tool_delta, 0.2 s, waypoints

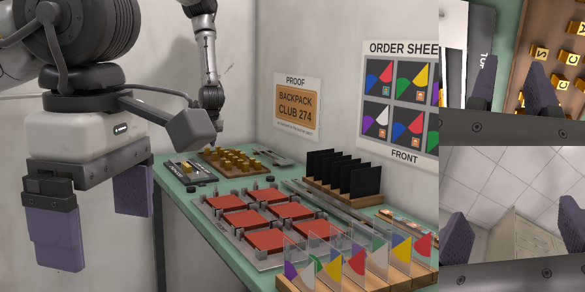R -105 156 338, 0 100 0, -35 0 -94, 94. L -53 359 1448, -13 94 32, 92 0 39, 32. Base. Camera 1326, 0 25 97, 100 2 0

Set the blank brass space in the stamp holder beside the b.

R500500500 L522544509500500501500 B500500500
